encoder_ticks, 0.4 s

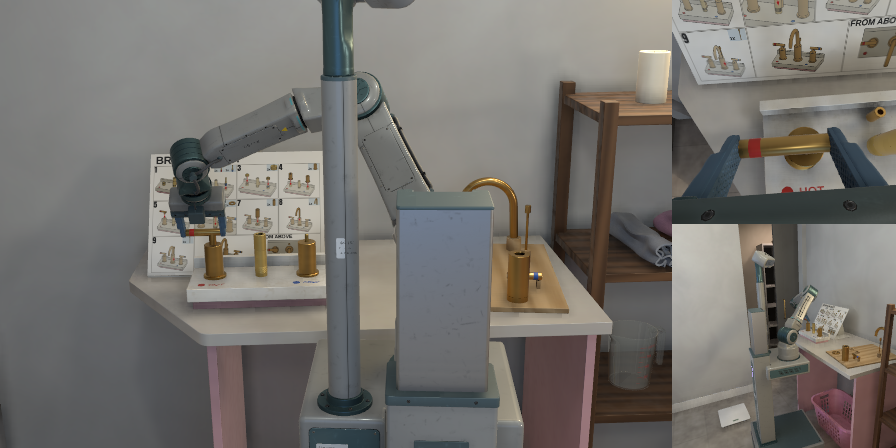R joints -23 44 62 94 102 -71 102, 420 491 158, 57 7 -82, 11 -99 0, 74. Torso joints 496. Base. Camera -1300 51 706, 95 8 -29, 8 -100 -2
1782,2545,2750,3123,3205,1243,3214,74,496,0,0,2048

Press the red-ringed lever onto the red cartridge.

1781,2548,2748,3123,3203,1245,3216,87,497,0,0,2048
